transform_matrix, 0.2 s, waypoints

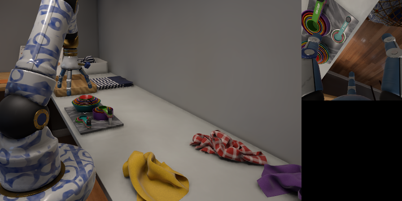R 269 450 217, 0 -1 -100, -99 -10 1, 142, tips 0 -82 147, 71 41 147, -71 41 147. Base. Camera 66 -555 503, 50 80 -33, 85 -52 4
matrix: 0.101 -0.995 -0.005 0.269 -0.995 -0.101 -0.008 0.450 0.008 0.006 -1.000 0.217; gripper: 0.142; thumb: 0.000 -0.082 0.147; index: 0.071 0.041 0.147; middle: -0.071 0.041 0.147
base: 0.000 0.000 0.000

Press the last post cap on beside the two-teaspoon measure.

done
